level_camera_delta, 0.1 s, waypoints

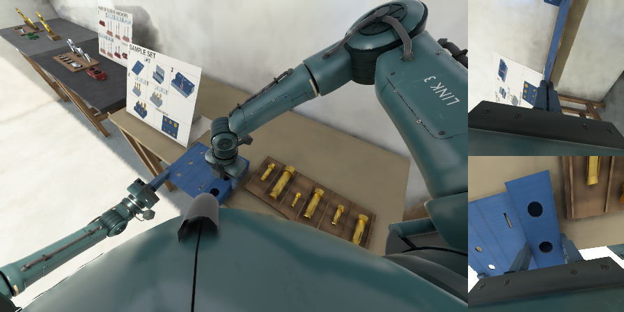R -25 482 283, -1 100 0, 82 1 -57, 54. L -245 522 330, 56 0 83, 1 100 0, 2. Base. Head -9 52. Camera 523, 0 78 62, 100 0 0

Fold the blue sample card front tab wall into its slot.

R501503500499500499496 L501481499523500534498 B500500500 E501500
